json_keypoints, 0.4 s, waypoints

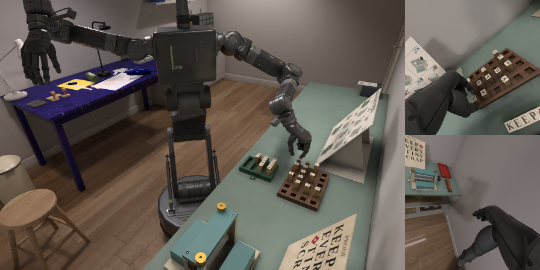R 394 -462 480, 0 0 -100, 100 0 0, 96, tips 15 -12 123, 21 106 124, 4 106 125, -13 107 122, -28 104 102. L 453 413 92, -1 0 -100, -67 -75 1, 10, tips 15 -29 124, 15 -64 126, 6 -44 73, -10 -41 65, -21 -40 59. Base. Camera 1251 -73 722, -85 10 -52, 13 99 -3
{"right": {"points": [393.5, -462.6, 600.0, 335.9, -462.5, 479.9, 451.9, -462.3, 480.2], "thumb": [14.9, -12.0, 123.1], "index": [21.1, 105.6, 124.2], "middle": [3.9, 106.3, 125.3], "ring": [-12.5, 106.7, 121.6], "little": [-28.2, 104.4, 102.2]}, "left": {"points": [453.4, 413.7, 211.9, 442.6, 402.0, 92.0, 462.5, 424.4, 91.8], "thumb": [14.8, -29.2, 124.4], "index": [15.3, -64.4, 125.8], "middle": [5.9, -43.8, 73.4], "ring": [-10.3, -41.4, 64.7], "little": [-21.4, -40.1, 58.6]}, "base": [0.0, 0.0, 0.000]}

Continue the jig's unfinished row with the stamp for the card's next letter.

{"right": {"points": [394.0, -462.4, 600.0, 336.2, -462.2, 479.9, 452.2, -462.0, 480.2]}, "left": {"points": [469.7, 458.5, 202.9, 459.8, 447.0, 82.9, 479.9, 469.2, 82.9], "thumb": [14.8, -29.3, 124.3], "index": [14.6, -64.3, 125.9], "middle": [6.0, -43.4, 73.7], "ring": [-10.4, -40.9, 65.0], "little": [-21.4, -39.1, 59.5]}}
